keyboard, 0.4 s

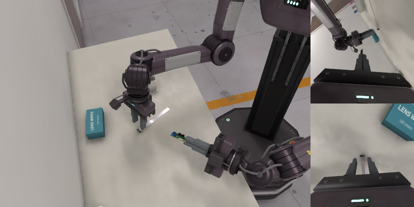R -111 802 571, -9 99 -9, -68 0 73, 32. L 50 719 438, -86 1 52, -29 82 -50, 0. Camera 850, -5 77 63, 100 7 0

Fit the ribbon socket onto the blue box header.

R> a4 f27 s2 i2 l2 x3 L> x1
